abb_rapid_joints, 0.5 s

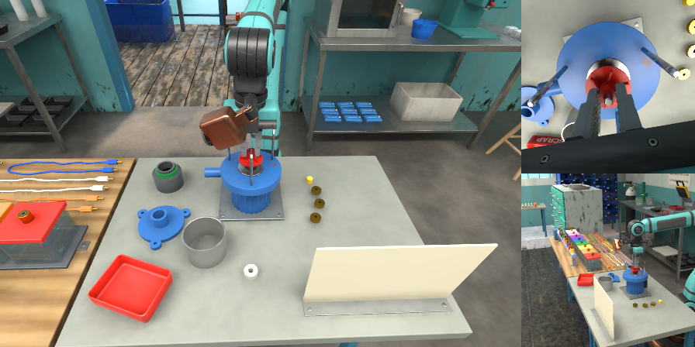R joints 9 -26 122 0 84 -9, 388 -53 176, 0 0 -100, 0 100 0, 20. Camera 927 -60 582, -75 4 -66, 4 100 2
MoveAbsJ [9.3,-25.9,122.2,0.1,83.8,-9.3], vmax, fine, tool0;
g_MoveTo 19.6;

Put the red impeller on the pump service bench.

MoveAbsJ [9.0,-25.9,117.3,0.1,88.6,-9.0], vmax, fine, tool0;
g_MoveTo 9.8;
